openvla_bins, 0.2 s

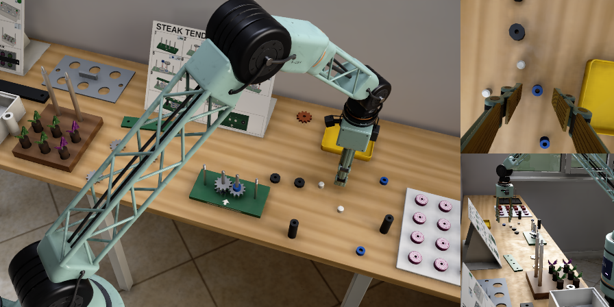R 338 50 1536, -1 63 77, 32 -73 60, 63. Base. Camera 1265, 1 -64 -77

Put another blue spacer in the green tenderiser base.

128 135 137 128 128 128 64 128 128 128
